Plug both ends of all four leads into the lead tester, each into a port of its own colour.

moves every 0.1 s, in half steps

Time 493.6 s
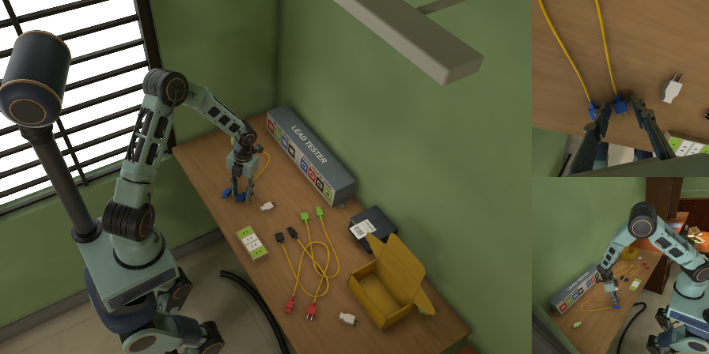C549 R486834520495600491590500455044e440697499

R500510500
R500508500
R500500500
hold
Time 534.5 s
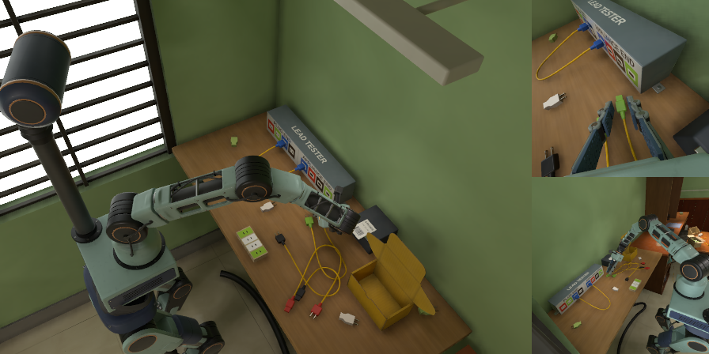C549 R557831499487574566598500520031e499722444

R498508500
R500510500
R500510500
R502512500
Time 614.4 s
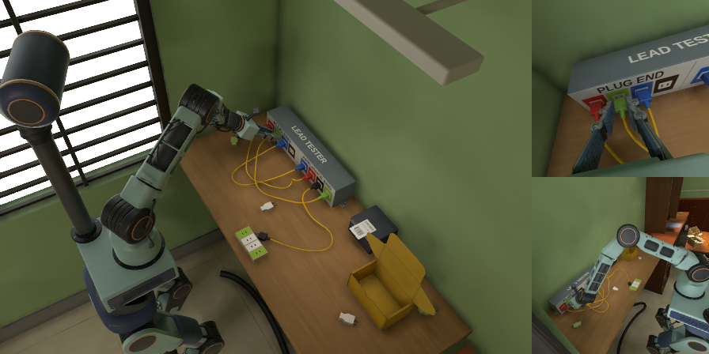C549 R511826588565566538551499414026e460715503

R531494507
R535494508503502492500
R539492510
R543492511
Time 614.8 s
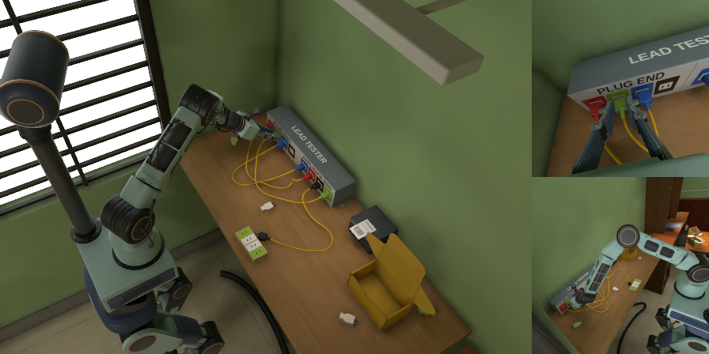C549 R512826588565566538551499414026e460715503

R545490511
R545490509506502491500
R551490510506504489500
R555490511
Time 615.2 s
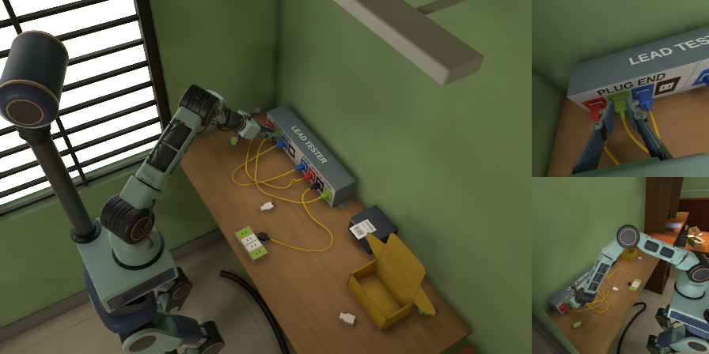C549 R512826588565566538551499414026e460715503

R559488514506504487500
R564488515
R504506503500500500500
hold
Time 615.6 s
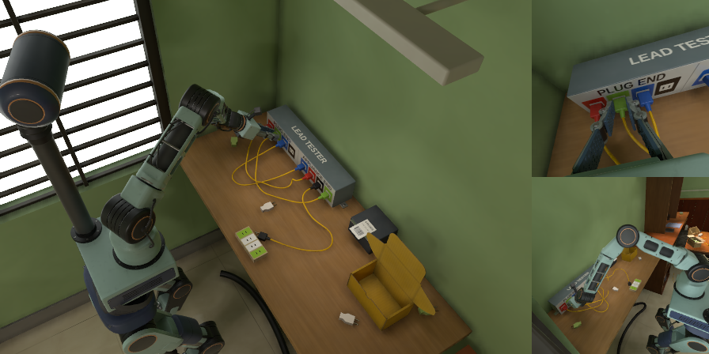C549 R512826588565566538551499414026e460715503

hold
hold
hold
hold
R500502500500500500500
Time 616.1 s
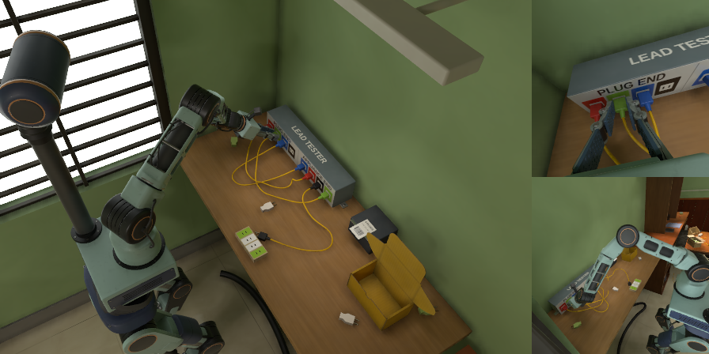C549 R512826588565566538551499414026e460715503

R500502502
hold
hold
hold
R500500500
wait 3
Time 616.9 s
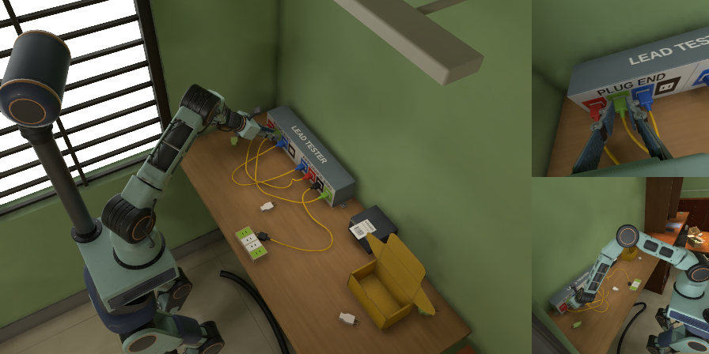C549 R512826588565566538551499414026e460715503

R500500502500500500518
hold
R500502500
hold
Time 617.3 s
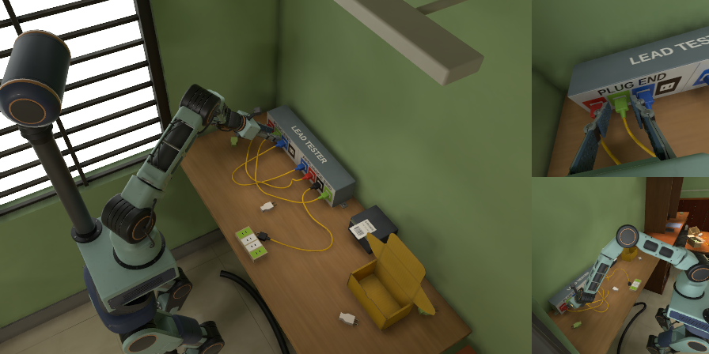C549 R512826589565566538551499414044e460715503

R498498498
R496494497
R491484492500500502500
R484470483498498502500
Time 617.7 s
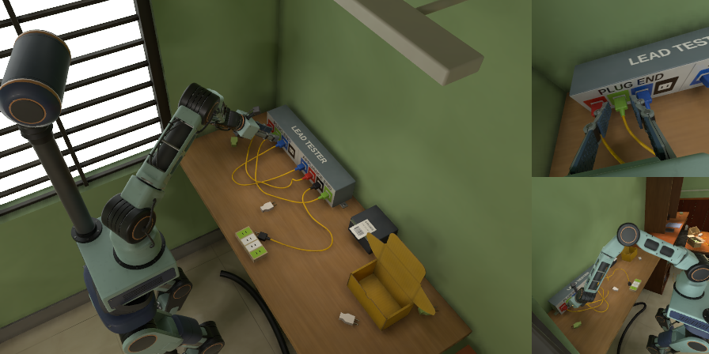C549 R511824587564566538551500414044e460713502

R482456471496492501500
R487450453493482505500
R496448435489472508500
R501448417486462510500
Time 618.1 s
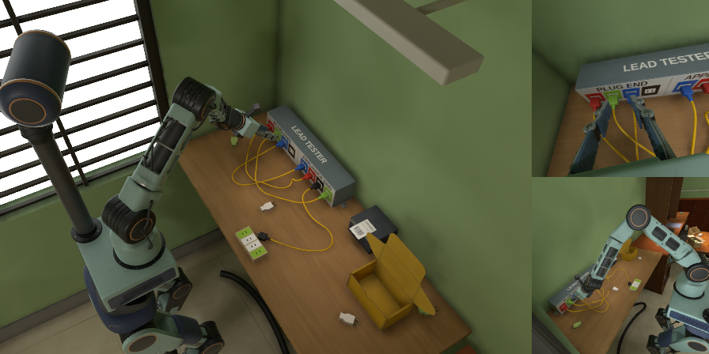C549 R508813576555571544565497424044e459699491

R503454409486456510500
R504462403486450512500
R504470401486446512500
R506474400488444512500
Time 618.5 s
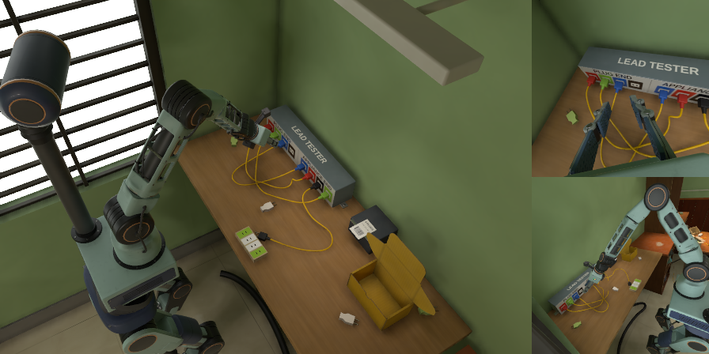C549 R509804555530579553589497454044e459685469

R506480400490440511500
R506486400492438511500
R506488400496438512500
R507492398498436510500
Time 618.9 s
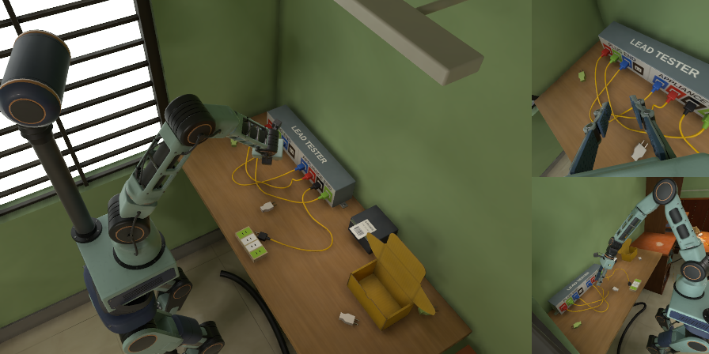C549 R510801533499583556600502498044e463682452

R508496398500436510500
R510500398504436511500
R513504397506436511500
R513510395509436510500
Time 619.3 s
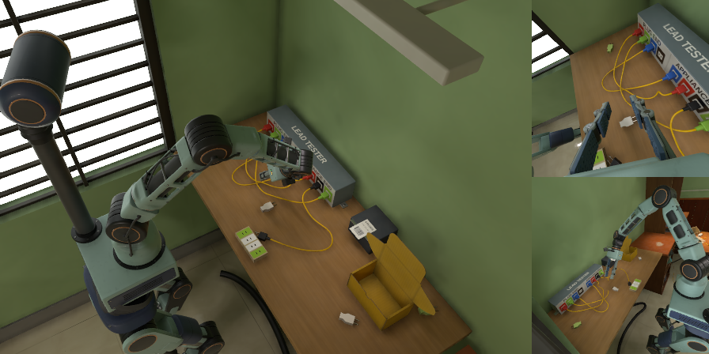C549 R512801511467580551589508545044e474688443

R513518393511436510500
R516526391513438510500
R518534391515440510500
R517546393515444510500
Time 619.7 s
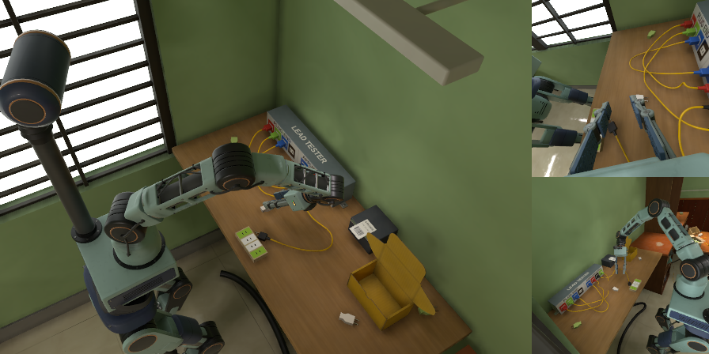C549 R515807488441572537560507580044e488703436

R514558403515450510500
R506566424515458508500
R498568449511470506500
R490566472507480505500
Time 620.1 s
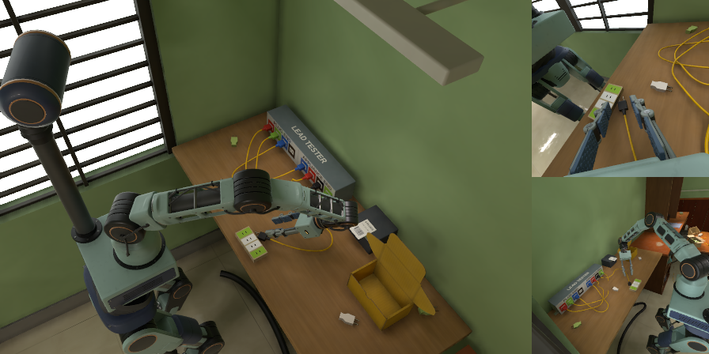C549 R515821473428564526535501594044e499721433

R489554490504490503500
R490536498
R494518501
R496508501
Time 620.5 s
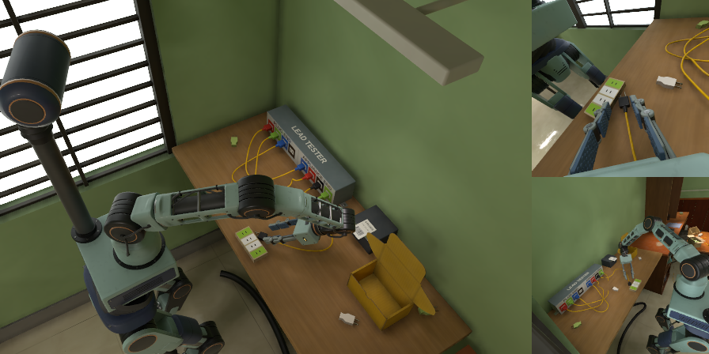C549 R514827472427564525532500595044e501727433

R498504502
hold
hold
R500500500500498500492
R500502502500500500500
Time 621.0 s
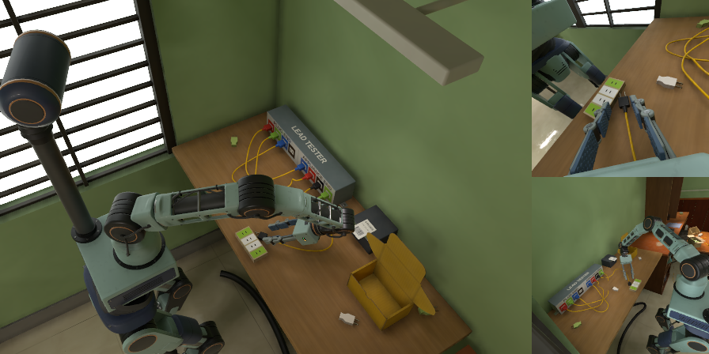C549 R513828472427564524532500595043e501727433

R497506504500502500500
R497506504500504500500
R497508506500504498500
R497508506500504498500
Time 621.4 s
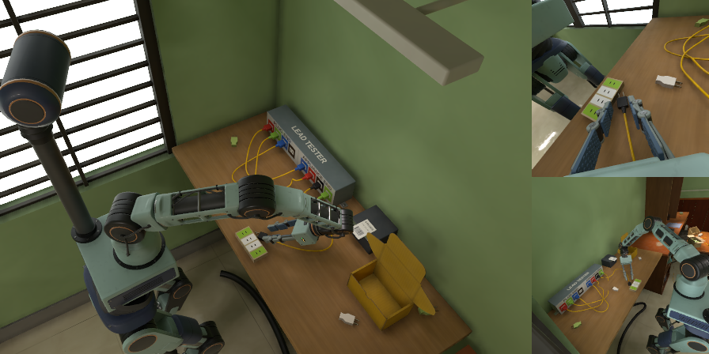C549 R513829474428564526534500594036e501727433

R497506506
R497506504500504500500
R497508506
R497508504500502500500
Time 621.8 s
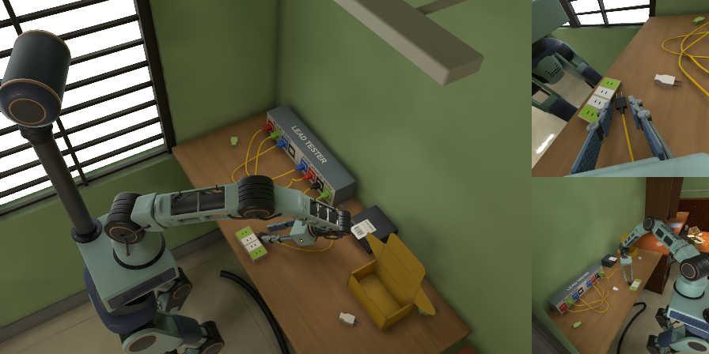C549 R512831475429564528536500593036e501727433

R498510502
R498510502
R498510502
R495508505
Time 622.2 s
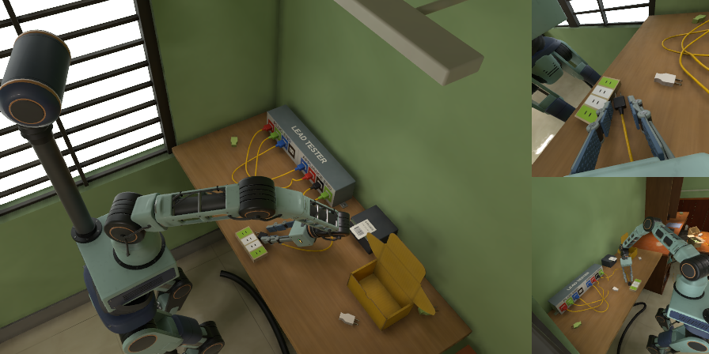C549 R512833475429564528537500593036e501728433

R495508505
R495506507
R493504507
R495504505
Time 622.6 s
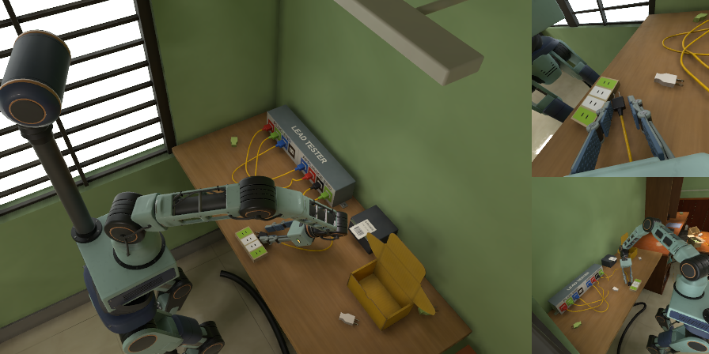C549 R510834476429564528537500593036e502728434

R498504502
R500506500
R500508500
R500508500
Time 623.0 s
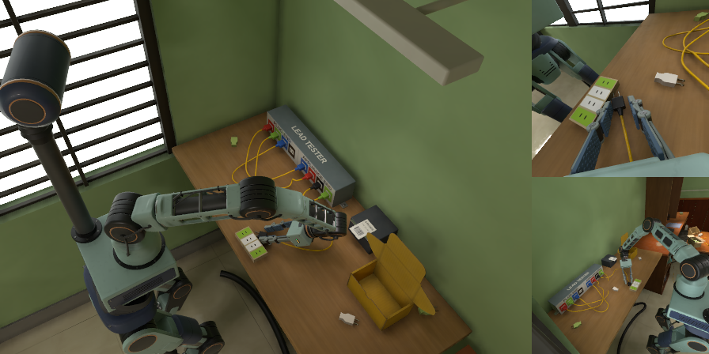C549 R510835477429564528537500593036e502729434

R500506500
R500500500
hold
hold
